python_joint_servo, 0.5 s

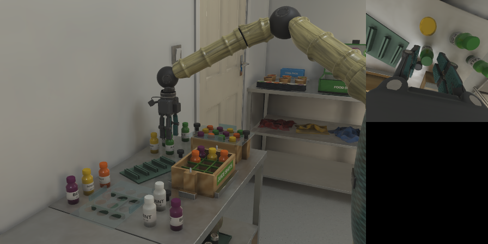R joints 126 40 27 81 -53 -62 24, 846 -448 913, 0 1 -100, -14 -99 -1, 43. Torso joints 586. Base. Camera 316 845 1399, 33 -90 -30, -94 -34 -1
arm.servo_j([2.200, 0.696, 0.478, 1.411, -0.917, -1.088, 0.420])
arm.gripper.move(0.043)
torso.move(0.586)
base.move(0.000, 0.000, 0.000)

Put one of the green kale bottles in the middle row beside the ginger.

arm.servo_j([2.200, 0.696, 0.478, 1.414, -0.918, -1.087, 0.421])
arm.gripper.move(0.019)
